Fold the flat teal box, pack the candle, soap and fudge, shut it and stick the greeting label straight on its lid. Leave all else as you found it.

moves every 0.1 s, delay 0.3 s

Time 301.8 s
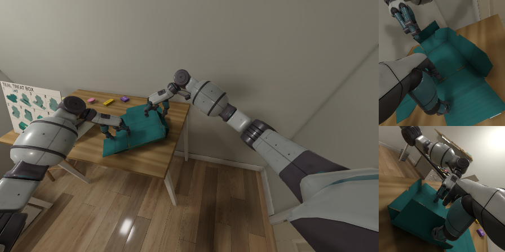C545 R450614388469595499411471464046t521512653i521604654m508554593e573601337 L399639369500600501407500463045t520486652i521396654m508446593e375600254 E476546

R475509492501500498500
R477510493501500498500 Lt498507500
R480510495501500498500
R486507498500501498500
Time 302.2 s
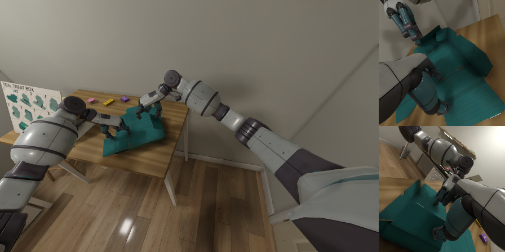C545 R441616384472596500410474464046t521512653i521604654m508554593e567600338 L399639369500600501407500463045t519486652i521396654m508446593e375600254 E476546

R496499503500503498500
R506490508499505498500
R513482512498508498500
R515478513497513497500t499501500 Li501495501
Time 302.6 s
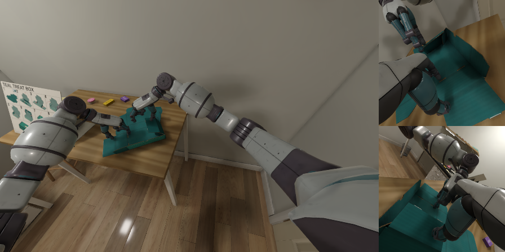C545 R437617383475597501409477465046t521512653i521604654m508554593e563600339 L399639369500600501407500463045t520486652i521396654m508446593e375600254 E476546

R514480511497520496500
R511483508497525495500t500499500
R507488505497527495500t501499500
R504491504496527495500
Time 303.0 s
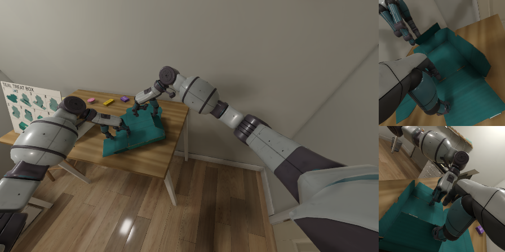C545 R443608387479598503404480483046t521513653i521604654m508554593e569596340 L399639369500600501407501463045t520486652i521397654m508446593e375600254 E476546

R503496503496527495500e508494502
R503501501496528494500
R503510498496528494500
R504521494495528495500 Li500495500
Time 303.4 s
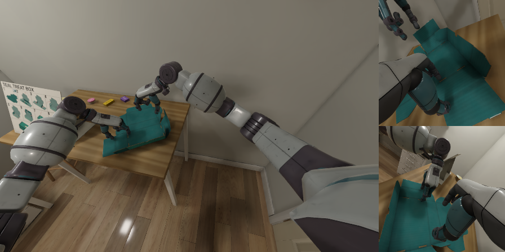C545 R446604388487599504403487520046t521512653i521604654m508554593e574594341 L399639369500600501407501463045t520486652i521397654m508446593e375600254 E476546

R505533490495527495500
R505539488495526495500
R504537489495522496500
R503529492496517497500 Lt498507500
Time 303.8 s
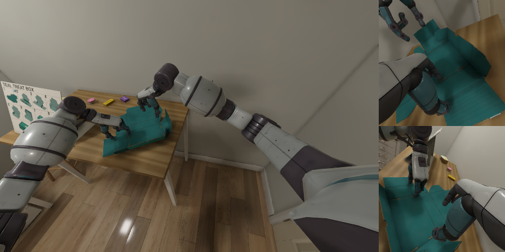C545 R449610385495600501417496556046t521512653i521604654m508554593e575597339 L399639369500600501407501463045t520486652i521397654m508446593e375600254 E476546

R501516496
R500508500499503498500
Li501494500
hold
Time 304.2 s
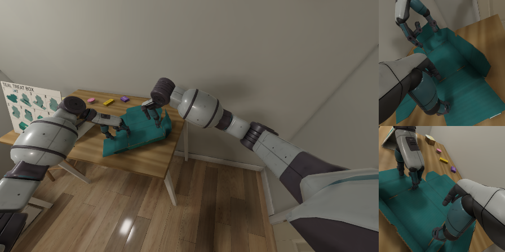C545 R451621380498600496433502574046t521512653i521604654m508554593e574604335 L399639369500600501407501463045t520486652i521397654m508446593e375600254 E476546

hold
hold
R498503502
R497505503
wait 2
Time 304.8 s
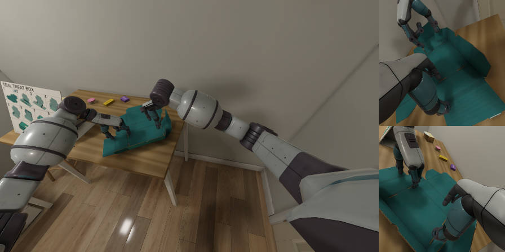C545 R451621380499600496433502575046t521512653i521604654m508554593e574603335 L399639369500600501407500463045t520486652i521396654m508446593e375600254 E476546

hold
R499513503 L498513499t500503499i500501497
R500523504 L498504499t502497493i501505491
R501530504 L498493499t504492485i502510485
R501527502500499500500 L499480499500500499500t505490483i503510485
